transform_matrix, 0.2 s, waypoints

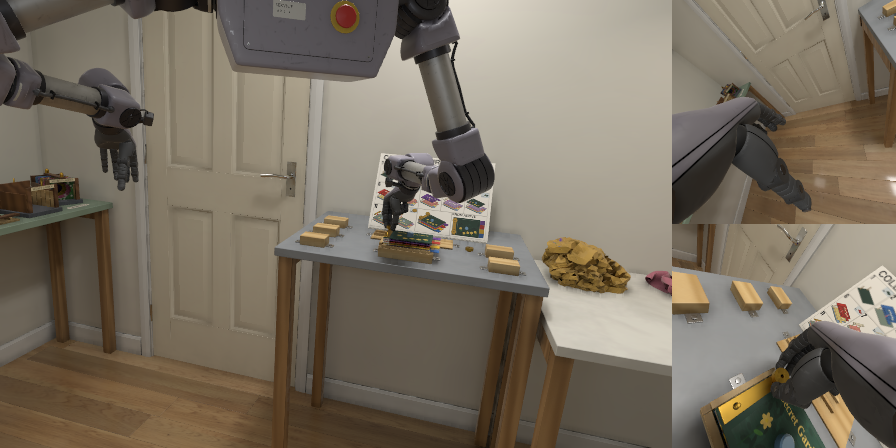R 419 -380 78, 0 1 -100, 100 4 0, 18, tips 15 30 124, 22 62 125, 5 62 125, -12 41 57, -27 39 53. L 291 343 216, 0 0 -100, -100 0 0, 96, tips 15 12 123, 26 -105 124, 5 -106 125, -16 -106 122, -40 -102 103. Base. Camera -815 146 400, 93 -26 -24, -26 -96 7
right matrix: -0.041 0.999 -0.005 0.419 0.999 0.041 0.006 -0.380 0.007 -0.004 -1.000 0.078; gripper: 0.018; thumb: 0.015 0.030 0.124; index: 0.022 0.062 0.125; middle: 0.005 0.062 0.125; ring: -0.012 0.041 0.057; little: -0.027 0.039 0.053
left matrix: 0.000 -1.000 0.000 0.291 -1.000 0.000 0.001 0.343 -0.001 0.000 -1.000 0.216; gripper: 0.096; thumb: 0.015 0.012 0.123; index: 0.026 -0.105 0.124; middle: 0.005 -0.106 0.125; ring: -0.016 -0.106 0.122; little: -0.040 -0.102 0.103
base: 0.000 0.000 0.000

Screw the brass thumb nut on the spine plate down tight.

right matrix: 0.449 0.894 0.000 0.419 0.894 -0.449 -0.001 -0.382 -0.001 0.000 -1.000 0.078; gripper: 0.003; thumb: 0.016 0.044 0.120; index: 0.021 0.055 0.123; middle: 0.005 0.054 0.121; ring: -0.011 0.041 0.057; little: -0.027 0.039 0.052
left matrix: 0.000 -1.000 0.001 0.291 -1.000 0.000 0.000 0.342 0.000 -0.001 -1.000 0.216
